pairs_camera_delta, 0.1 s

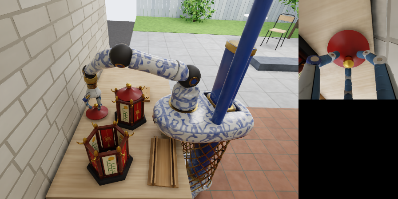R -342 42 1090, -4 79 61, -70 -46 55, 50, tips 0 -33 146, 28 17 147, -28 16 147. Base. Camera 765, 4 -80 -60

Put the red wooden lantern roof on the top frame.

position x=+0 y=+0 z=+0 grip=-7 thumb thumb_x=+0 thumb_y=+5 thumb_z=+0 index index_x=-5 index_y=-3 index_z=-1 middle middle_x=+5 middle_y=-3 middle_z=-1 | base forward=+0 left=+0 turn_left=+0.0
